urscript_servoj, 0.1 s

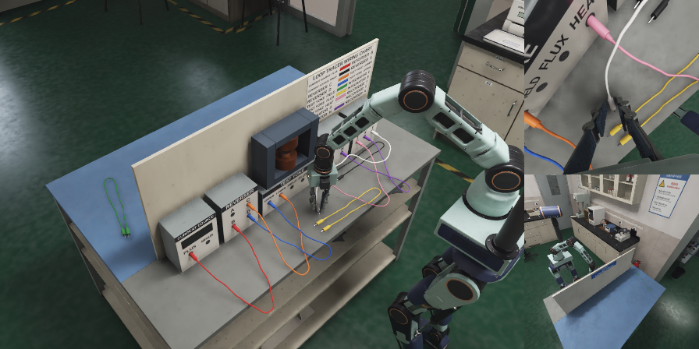R joints -28 50 -1 95 2 35 -118, 497 242 853, 0 0 -100, -59 -81 0, 24. Torso joints 422. Base. Camera -155 1162 2096, 51 -49 -70, -69 -72 0
servoj([-0.4885, 0.8763, -0.0180, 1.6564, 0.0310, 0.6114, -2.0640])
rq_move(210)
set_torso([0.422])
set_base([0.000, 0.000, 0.0000])

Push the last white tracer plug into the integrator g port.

servoj([-0.4891, 0.8988, -0.0167, 1.6519, 0.0288, 0.5914, -2.0594])
set_base([0.000, 0.000, 0.0002])
